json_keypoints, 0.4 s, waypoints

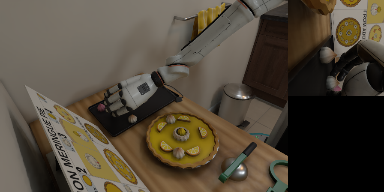R 671 -614 884, 26 -74 -62, 97 19 18, 32, tips 19 39 176, 30 92 178, 6 93 178, -18 92 173, -40 95 155. Camera 991 -122 1370, -56 -57 -60, -68 73 -6
{"arm": {"points": [639.7, -525.5, 958.9, 645.6, -619.1, 879.7, 696.1, -609.1, 888.9], "thumb": [18.6, 39.1, 176.1], "index": [29.8, 92.3, 178.1], "middle": [5.9, 93.0, 177.7], "ring": [-17.7, 91.8, 173.2], "little": [-39.6, 95.5, 155.1]}}

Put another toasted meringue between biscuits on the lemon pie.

{"arm": {"points": [640.1, -525.8, 956.8, 655.8, -617.1, 878.8, 687.0, -610.9, 884.6], "thumb": [21.8, 43.0, 175.6], "index": [29.9, 86.0, 177.6], "middle": [5.8, 90.2, 177.7], "ring": [-17.7, 84.1, 172.7], "little": [-39.4, 87.0, 155.1]}}
